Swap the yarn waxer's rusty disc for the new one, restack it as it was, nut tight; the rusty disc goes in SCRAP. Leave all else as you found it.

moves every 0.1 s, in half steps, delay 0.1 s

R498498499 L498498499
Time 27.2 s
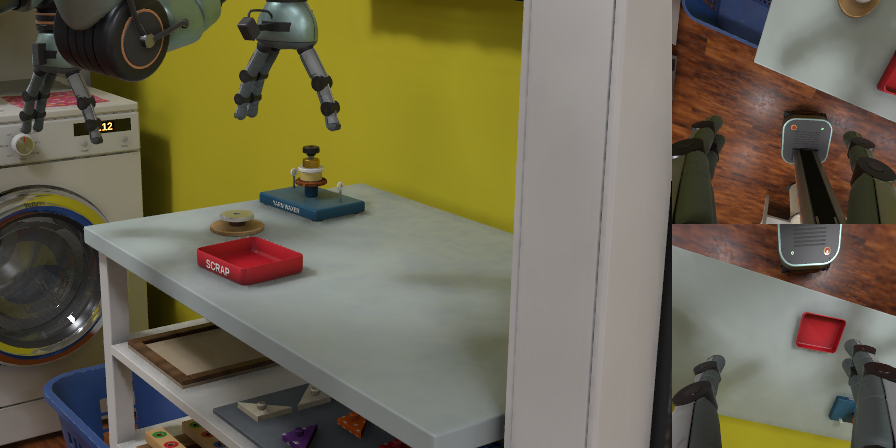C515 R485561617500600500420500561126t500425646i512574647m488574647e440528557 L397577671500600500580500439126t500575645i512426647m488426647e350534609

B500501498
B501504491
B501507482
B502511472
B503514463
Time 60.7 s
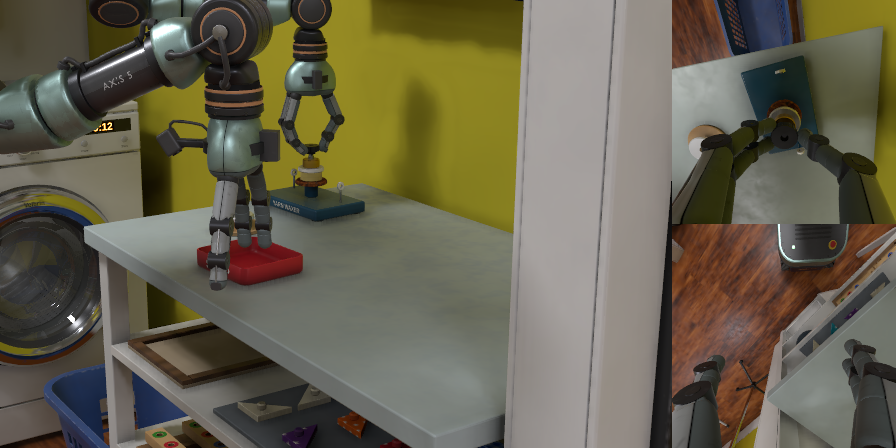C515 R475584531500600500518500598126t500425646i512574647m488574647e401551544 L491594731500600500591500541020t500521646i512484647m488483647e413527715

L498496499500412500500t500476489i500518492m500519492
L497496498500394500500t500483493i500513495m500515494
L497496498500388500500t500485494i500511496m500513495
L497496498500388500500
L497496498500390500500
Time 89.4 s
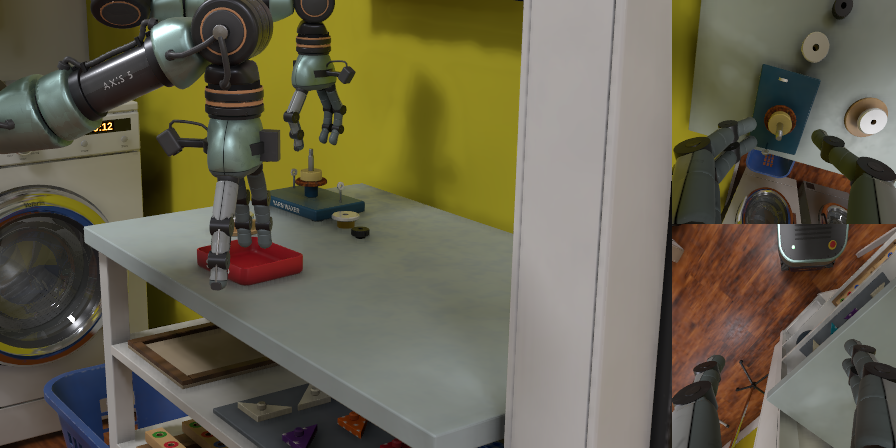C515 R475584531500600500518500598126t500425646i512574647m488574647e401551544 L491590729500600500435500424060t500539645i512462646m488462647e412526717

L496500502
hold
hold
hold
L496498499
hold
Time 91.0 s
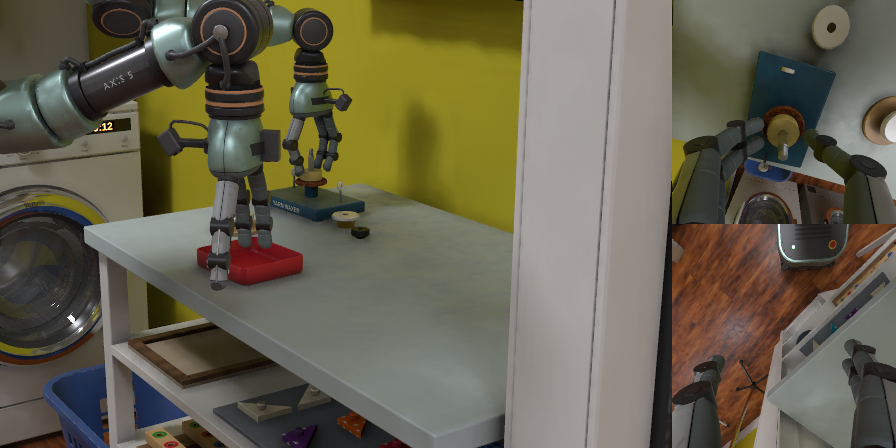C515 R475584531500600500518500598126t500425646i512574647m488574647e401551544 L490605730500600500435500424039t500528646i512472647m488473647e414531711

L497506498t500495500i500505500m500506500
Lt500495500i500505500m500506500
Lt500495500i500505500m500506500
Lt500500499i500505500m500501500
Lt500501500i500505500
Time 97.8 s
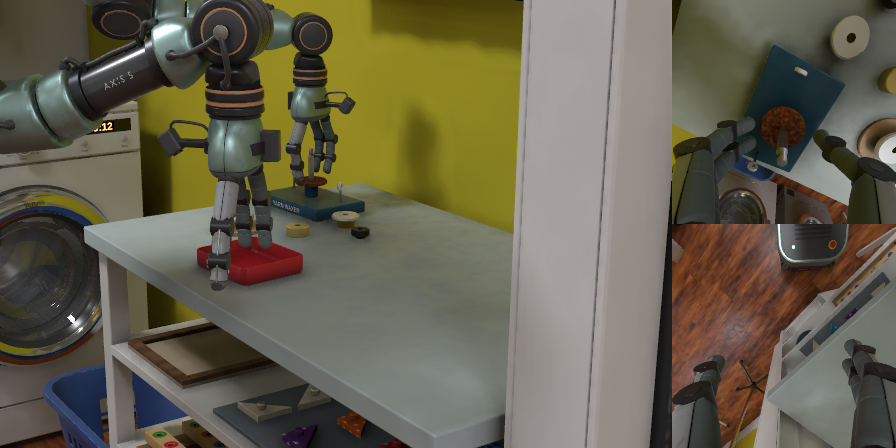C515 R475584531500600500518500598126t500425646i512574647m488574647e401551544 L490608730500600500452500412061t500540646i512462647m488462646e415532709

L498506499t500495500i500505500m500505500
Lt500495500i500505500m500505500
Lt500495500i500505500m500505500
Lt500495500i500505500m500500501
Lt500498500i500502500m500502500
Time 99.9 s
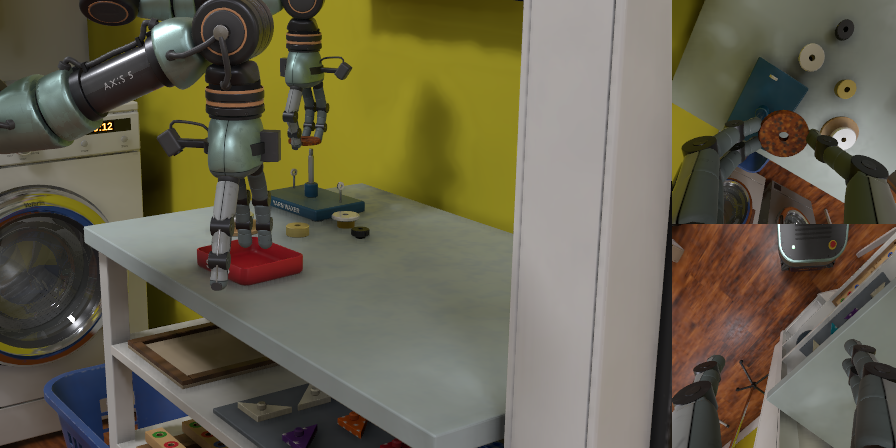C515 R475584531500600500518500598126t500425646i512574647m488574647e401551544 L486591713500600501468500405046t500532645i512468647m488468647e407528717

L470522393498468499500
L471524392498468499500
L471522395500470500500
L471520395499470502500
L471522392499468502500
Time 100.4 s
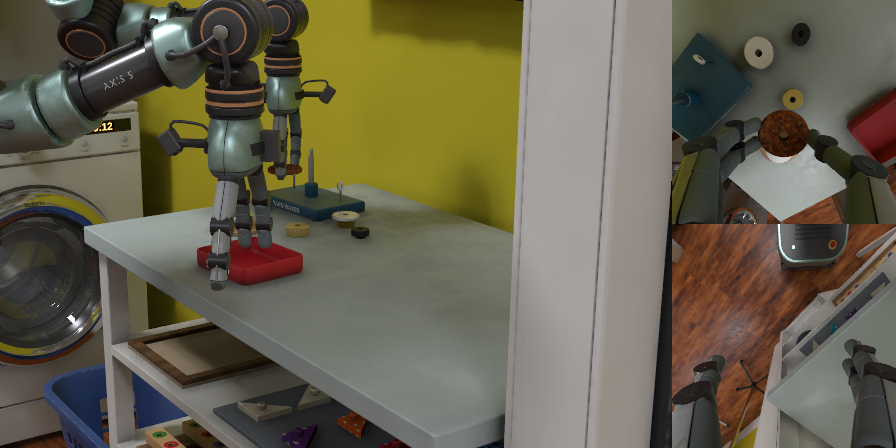C515 R475584531500600500518500598126t500425646i512574647m488574647e401551544 L479597687500600500494500400046t500532645i512468647m488468647e401543703

L470522393500468500500
L470522393500470500500
L470522393500470500500
L470524393500470500500
L470522396500470500500
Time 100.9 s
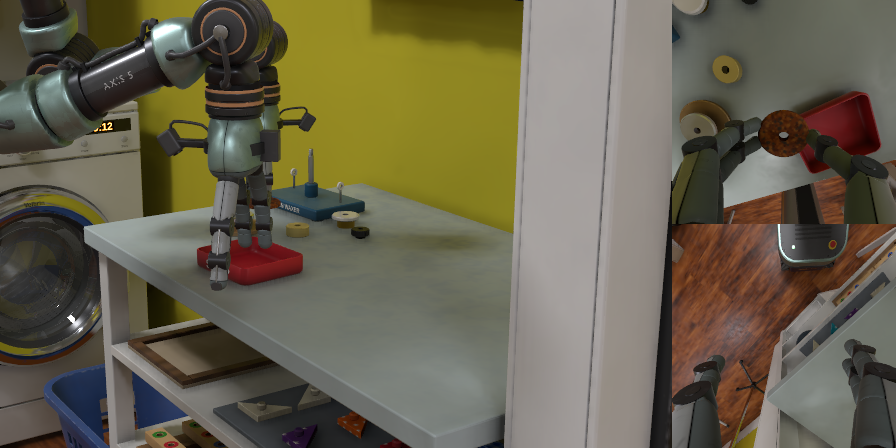C515 R475584531500600500518500598126t500425646i512574647m488574647e401551544 L471604658500600500523500403046t500532645i512468647m488468647e395557675

L477518414500474500500
L483512437500482500500
L487508462500488500500
L492504477
L496502492500498500500
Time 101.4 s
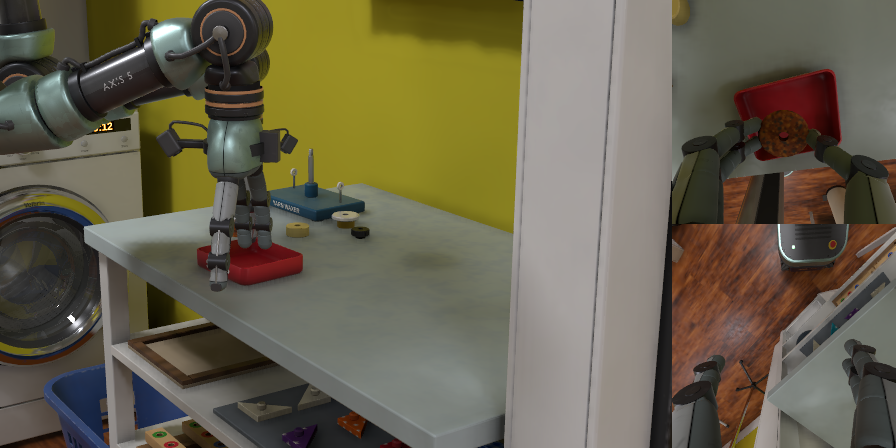C515 R475584531500600500518500598126t500425646i512574647m488574647e401551544 L468607642499600500538500408046t500532645i512468647m488468647e390560656

L497502498
L497502500
hold
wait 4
L499498502
hold
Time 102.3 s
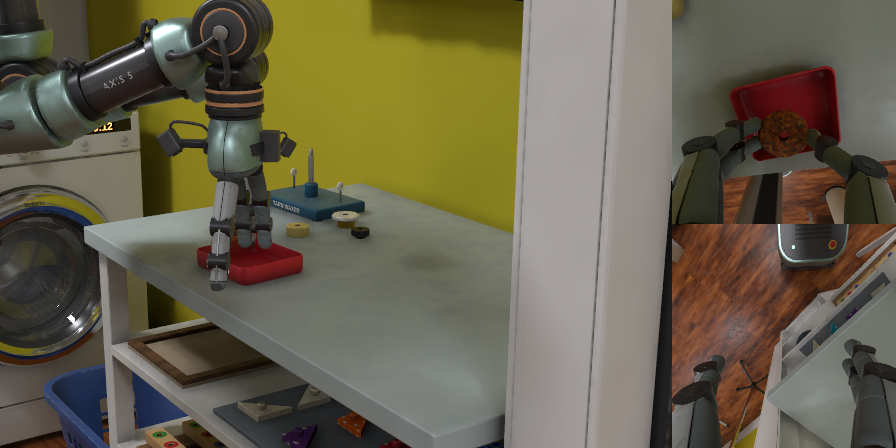C515 R475584531500600500518500598126t500425646i512574647m488574647e401551544 L467608642499600500538500408046t500532645i512468647m488468647e390560656

hold
hold
L509510497
L518522495
L513532495
L504536498
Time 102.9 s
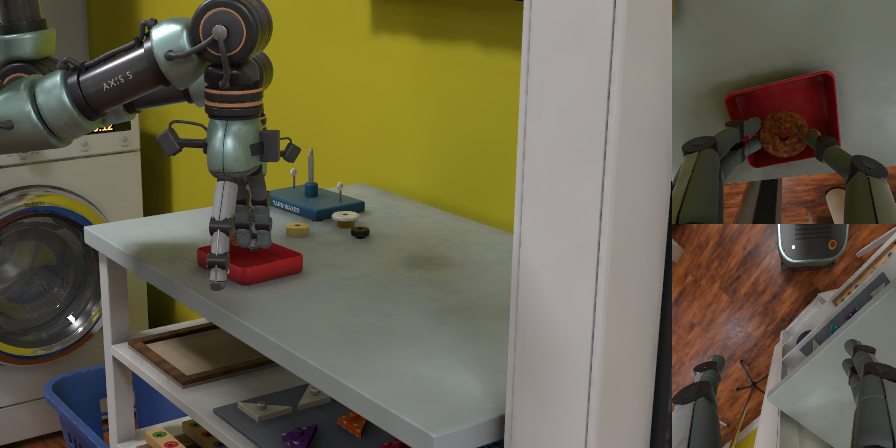C515 R475584531500600500518500598126t500425646i512574647m488574647e401551544 L470612641499600500538500408046t500532645i512468647m488468647e392560655

L497530500
L497520500
L497510500
hold
hold
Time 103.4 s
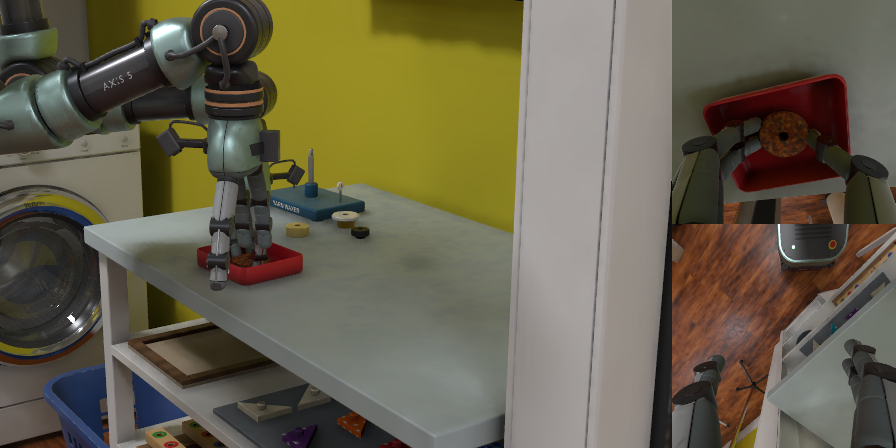C515 R475584531500600500518500598126t500425646i512574647m488574647e401551544 L470618641499600500538500408046t500532645i512468647m488468647e392560655

Lt500493499i500506499m500507499
Lt500499500i500500501m500501500
Lt500501500i500498500m500498500
L498494499t500502500i500497500m500497500
L497476500t500503500i500496500m500496500
L499456502t500508500i500492500m500492500
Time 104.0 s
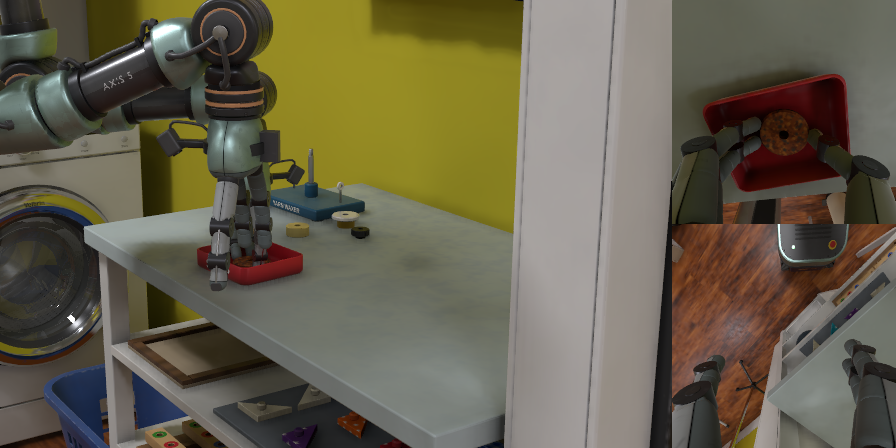C515 R475584531500600500518500598126t500425646i512574647m488574647e401551544 L470617641499600500538500408051t500534646i512466647m488466647e392560655

L497456508t500511500i500489500m500489500
L496466517
L490478542t500506500m500495500
L485490567500502500500
L483496588
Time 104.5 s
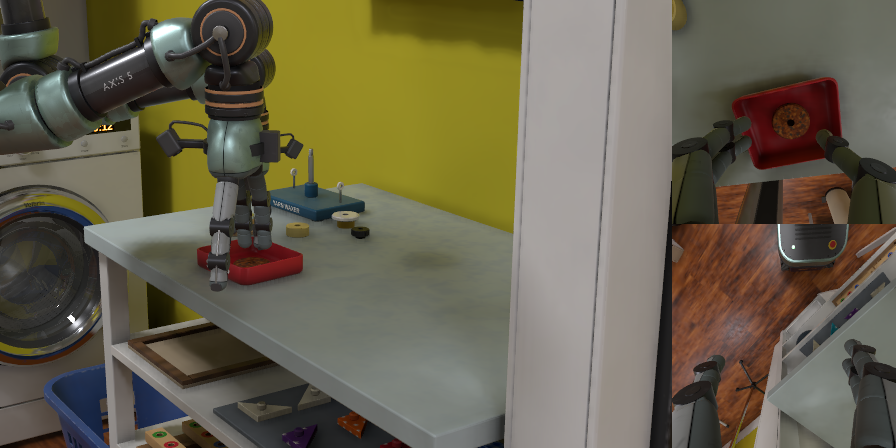C515 R475584531500600500518500598126t500425646i512574647m488574647e401551544 L469609650499600500538500407073t500546646i512455647m488455647e391559665

L481496601500502500500
L480496606500504500500
L479496607
L479496607500502500500
L479494603
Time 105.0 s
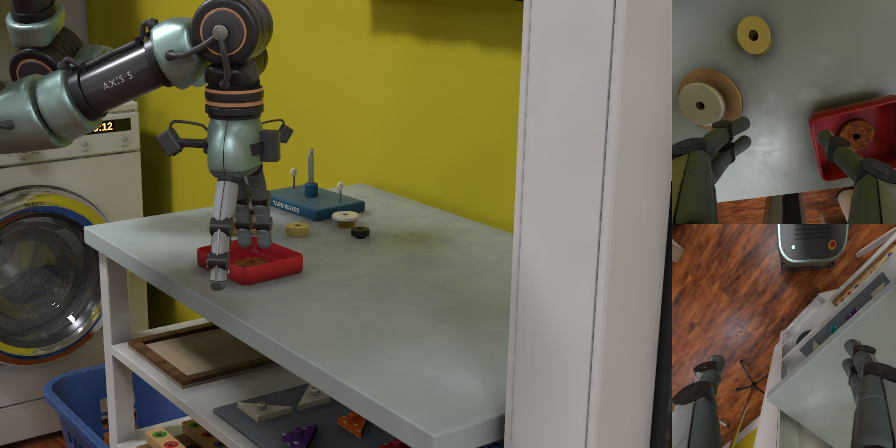C515 R475584531500600500518500598126t500425646i512574647m488574647e401551544 L463608678500600500535500407074t500546646i512455647m488455647e387548699

L481494594500502500500
L484496579
L489496554500502500500
L492496529
L496500509
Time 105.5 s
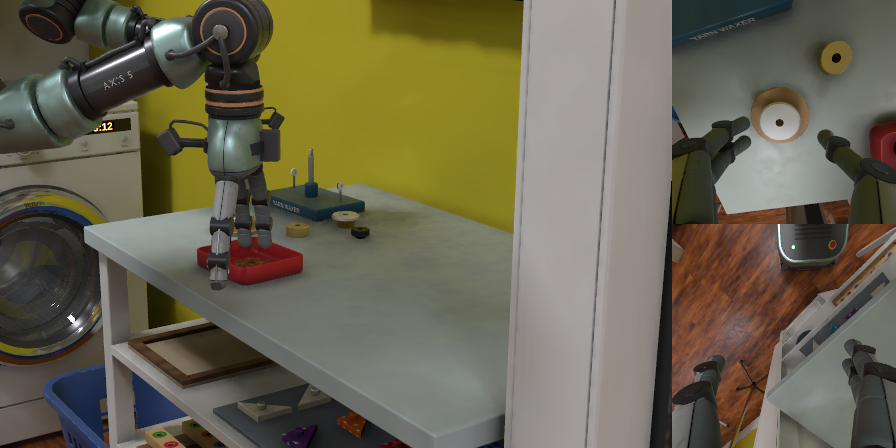C515 R475584531500600500518500598126t500425646i512574647m488574647e401551544 L460608696499600500534500406074t500546646i512455647m488455647e386532718

L496502502
L498502499
hold
hold
hold
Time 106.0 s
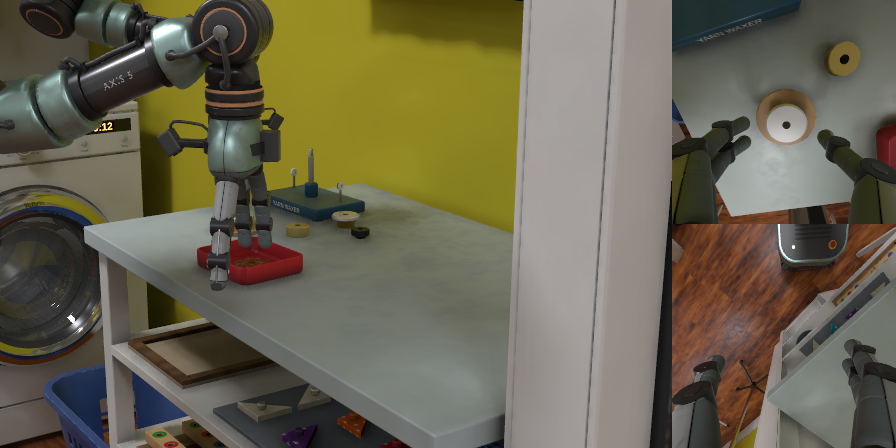C515 R475584531500600500518500598126t500425646i512574647m488574647e401551544 L460609697499600500534500406074t500546646i512455647m488455647e386532718

hold
hold
L498496496
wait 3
L498508496t500495500i500505500m500505500
L500520493
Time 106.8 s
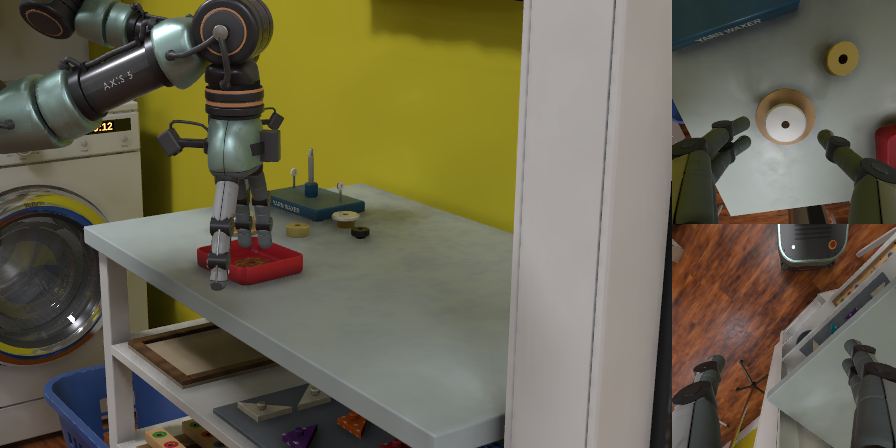C515 R475584531500600500518500598126t500425646i512574647m488574647e401551544 L460609696499600500534500406073t500545646i512456647m488456647e386533717

L500526493
L499528494t500496500i500505500m500505500
L500520497t500495500i500505500m500505500
L498510499i500505500m500505500
L498502499t500495500i500505500m500505500
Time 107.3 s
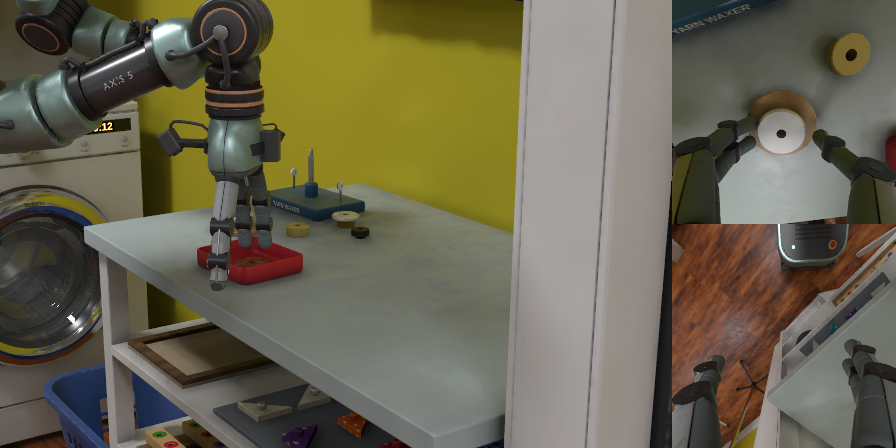C515 R475584531500600500518500598126t500425646i512574647m488574647e401551544 L461615695499600500534500406059t500539646i512463647m488463647e385539712

Lt500495500i500505500m500505500
Lt500495500i500505500m500505500
Lt500495500i500505500m500505500
Lt500499500i500501500m500505500
Lt500496499i500503499m500503499
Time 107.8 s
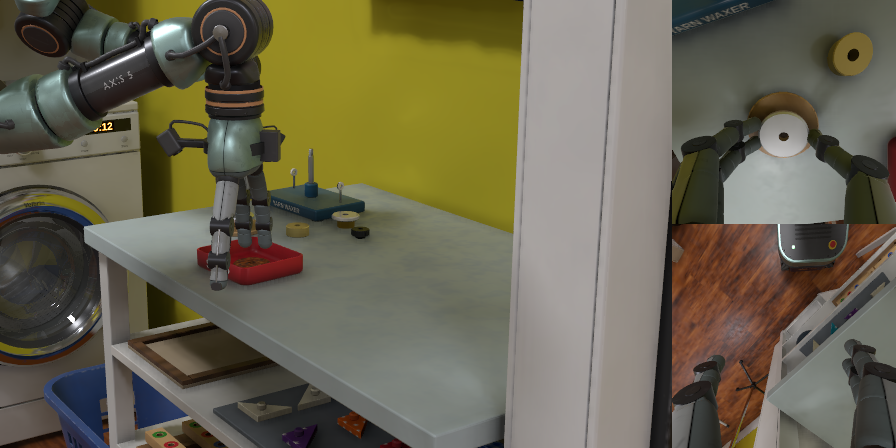C515 R475584531500600500518500598126t500425646i512574647m488574647e401551544 L461616695499600500534500406049t500534646i512467647m488469647e385539712

Lt500490497i500507498m500506498
Lt500485496i500511497m500510497
L497494500t500485496m500511498
L497476500t500485497i500511498m500512498
L500458503500502500500
L511454512500510500500
